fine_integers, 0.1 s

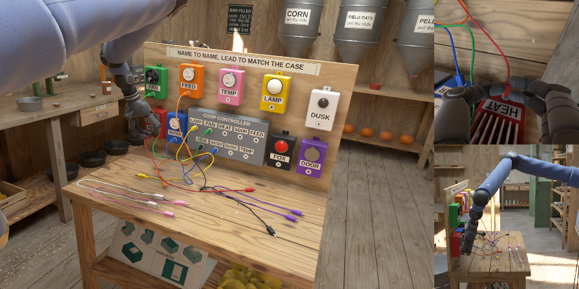R 843 169 90, 32 -17 -93, -18 96 -24, 4, tips 0 -13 159, 15 13 160, -15 15 160. Base. Camera -6 -683 542, 80 48 -37, 54 -84 8
84312,16934,8977,-3052,28065,-3036,444,0,-1303,15888,1517,1260,15971,-1517,1522,16016,0,0,0

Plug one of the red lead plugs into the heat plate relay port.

84519,16936,9044,-3044,28069,-3042,0,0,509,14554,1517,-62,15169,-1517,-220,15114,-3,0,-2
